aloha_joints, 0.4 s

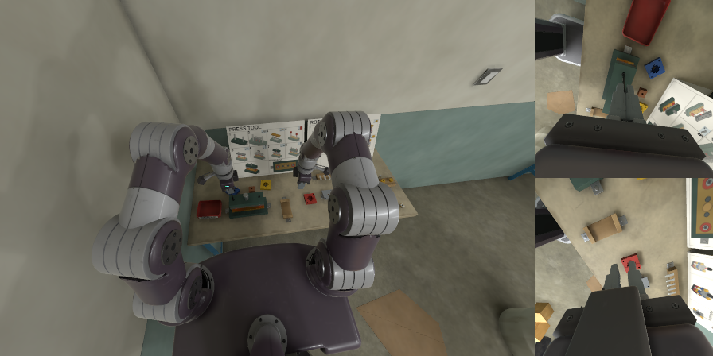R joints 6 25 41 87 0 28 -85, 440 -227 171, 0 0 -100, 98 -19 0, 18. L joints -14 20 37 92 0 31 -69, 430 95 210, 1 0 -100, 99 11 1, 4. Torso joints 857. Camera 14 -10 881, 56 -8 -82, -14 -99 0
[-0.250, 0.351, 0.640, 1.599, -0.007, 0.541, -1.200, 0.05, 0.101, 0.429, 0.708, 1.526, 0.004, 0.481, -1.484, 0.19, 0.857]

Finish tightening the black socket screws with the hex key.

[-0.276, 0.270, 0.583, 1.619, -0.012, 0.658, -0.880, 0.00, 0.101, 0.429, 0.708, 1.526, 0.004, 0.480, -1.484, 0.19, 0.857]
